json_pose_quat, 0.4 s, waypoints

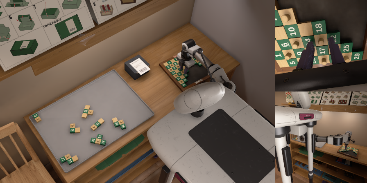R 605 -436 45, 0 0 -100, -100 1 0, 31. Base. Camera -171 602 1593, 44 -37 -82, -62 -78 3
{"arm": {"position": [0.605, -0.436, 0.045], "rotation": [0.000, 0.703, -0.711, -0.001], "gripper": 0.031}, "base": [0.000, 0.000, 0.000]}

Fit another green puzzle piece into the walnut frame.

{"arm": {"position": [0.635, -0.321, 0.091], "rotation": [0.001, 0.851, -0.525, 0.001]}}
